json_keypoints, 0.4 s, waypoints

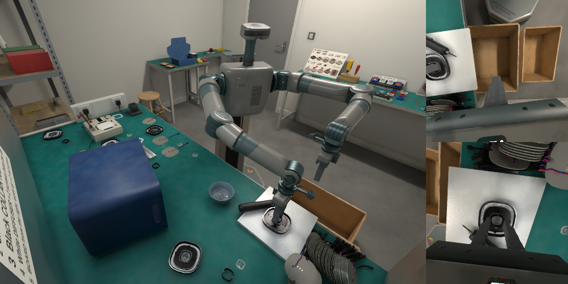R 751 -76 50, 0 0 -100, 56 -83 0, 37. L 650 165 133, 0 0 -100, -58 82 -1, 0. Base. Camera 1222 -497 825, -80 20 -57, 23 97 2
{"right": {"points": [751.3, -76.0, 170.2, 735.3, -52.5, 50.1, 767.3, -100.1, 50.3]}, "left": {"points": [649.8, 165.6, 253.5, 644.3, 173.2, 133.4, 655.8, 156.9, 133.5]}, "base": [0.0, 0.0, 0.000]}

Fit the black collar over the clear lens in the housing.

{"right": {"points": [751.0, -75.6, 161.7, 736.0, -53.3, 41.6, 766.4, -98.5, 41.8]}, "left": {"points": [649.7, 165.7, 253.5, 644.2, 173.3, 133.5, 655.8, 157.0, 133.6]}}
